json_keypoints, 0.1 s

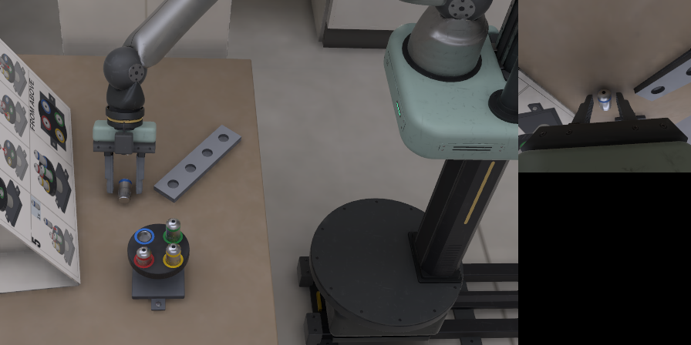R 678 270 18, 1 49 -87, -100 2 0, 42. Camera 614 1301 1273, -11 -64 -76, -99 7 9
{"arm": {"points": [676.6, 211.0, 122.0, 708.8, 269.7, 17.7, 646.9, 270.9, 17.7]}}

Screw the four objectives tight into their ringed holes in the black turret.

{"arm": {"points": [676.6, 211.0, 122.2, 694.8, 269.9, 17.9, 660.9, 270.6, 17.9]}}
